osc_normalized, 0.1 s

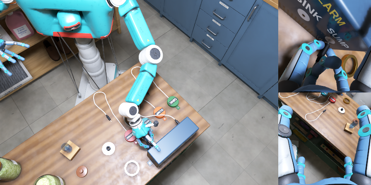R 387 -142 328, 24 81 -54, 78 -49 -39, 126, tips 0 -73 123, 72 0 123, 0 72 123, -72 0 123. L 651 456 55, 52 49 -70, 49 51 71, 66, tips 0 97 106, 9 0 125, 0 17 79, -11 0 125. Base. Camera 885 437 1086, -44 -4 -90, -8 100 -1

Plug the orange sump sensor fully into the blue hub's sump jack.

[0.000, 0.000, 0.000, 0.000, 0.000, 0.000, -1.00, 0.000, 0.000, 0.000, 0.000, 0.000, 0.000, 0.000, 0.000, 0.000, 0.000, 0.000, 0.000, 0.006, 0.007, 0.001, 0.000, 0.000, 0.000, -0.05, 0.000, 0.000, 0.000, 0.000, 0.000, 0.000, 0.000, 0.000, 0.000, 0.000, 0.000, 0.000, 0.000, 0.000, 0.000]
